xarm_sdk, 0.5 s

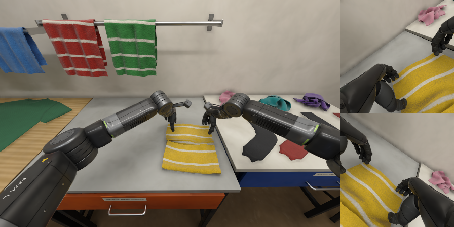R 623 -192 235, -7 15 -99, 99 11 -5, 61, tips 15 9 124, 21 84 125, 4 85 125, -13 85 122, -27 87 109. L 642 -18 234, -6 -14 -99, -99 10 5, 61, tips 15 -9 124, 21 -84 125, 4 -84 125, -13 -85 121, -28 -87 109. Base. Head 0 30. Camera 147 -1 681, 80 0 -60, 0 -100 0
right.set_servo_cartesian([622.9, -192.1, 234.9, -176.9, -9.2, 95.6])
right.set_gripper_position(538)
right.move_thumb(14.8, 8.6, 123.8)
right.move_index(20.9, 84.1, 125.1)
right.move_middle(3.9, 84.7, 124.7)
right.move_ring(-12.6, 85.1, 121.6)
right.move_little(-27.4, 86.6, 109.1)
left.set_servo_cartesian([641.8, -17.9, 234.5, 177.1, -8.5, -95.3])
left.set_gripper_position(537)
left.move_thumb(15.4, -8.7, 123.9)
left.move_index(21.0, -84.4, 125.2)
left.move_middle(4.3, -84.5, 125.1)
left.move_ring(-12.6, -85.0, 121.5)
left.move_little(-27.6, -86.8, 108.9)
base.move(0.0, 0.0, 0.0)
head.move(0.1, 29.8)

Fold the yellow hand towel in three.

right.set_servo_cartesian([660.3, -194.3, 222.8, -180.0, -7.8, 97.1])
right.set_gripper_position(539)
right.move_thumb(15.6, 8.0, 124.0)
right.move_index(20.4, 85.1, 125.4)
right.move_middle(3.9, 84.5, 124.7)
right.move_ring(-12.1, 85.8, 121.4)
right.move_little(-27.3, 86.7, 109.0)
left.set_servo_cartesian([679.4, -20.9, 222.6, 180.0, -7.4, -96.4])
left.set_gripper_position(539)
left.move_thumb(14.6, -8.3, 123.9)
left.move_index(20.6, -84.7, 125.3)
left.move_middle(4.3, -84.3, 125.1)
left.move_ring(-12.2, -84.7, 121.2)
left.move_little(-28.0, -86.5, 109.2)
base.move(0.2, 0.0, 0.0)
